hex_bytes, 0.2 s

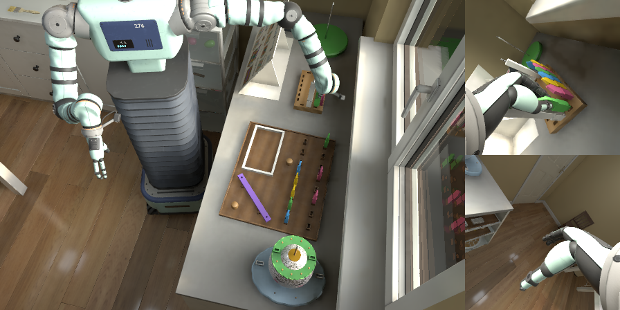R -457 1111 652, 0 100 0, 3 0 -100, 81, tips 13 -10 103, 18 89 104, 3 90 105. L 336 1287 1083, -13 99 4, -25 0 -97, 2, tips 13 -32 105, 18 -46 106, 3 -48 105. Base. Camera 1405, -2 85 52, 100 3 0

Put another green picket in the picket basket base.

8008008008008008000008008008008008008008008008007F380D83982481778EFFF800800800800800800800800800800800800
